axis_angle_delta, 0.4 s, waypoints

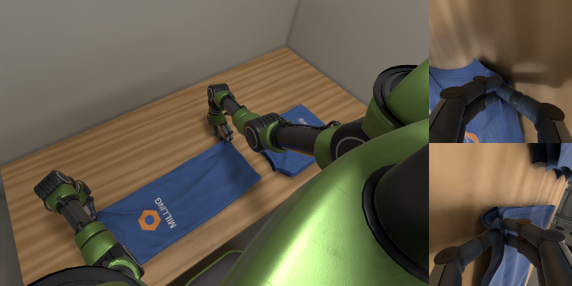R 555 -304 853, -68 0 -74, -71 -26 65, 1, tips 0 -8 141, 12 11 145, -12 9 145. L 559 310 850, -39 0 -92, 88 -30 -37, 0, tips 0 5 141, 12 -6 144, -12 -6 144. Base. Camera 70 123 1769, 45 -34 -82, -57 -82 3

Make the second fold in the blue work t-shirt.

right position: 0.6 0.0 -0.4; rotation: -0.08 -1.00 0.00 5.3; gripper: 0.0; thumb: 0.0 2.1 -1.2; index: 0.0 -2.0 -1.0; middle: 0.0 -1.8 -0.9
left position: 0.2 -0.1 -0.2; rotation: 0.03 -1.00 0.01 0.4; thumb: 0.0 -2.0 -1.2; index: 0.0 1.8 -0.9; middle: 0.0 1.7 -0.8
base: 0.0 0.0 0.0
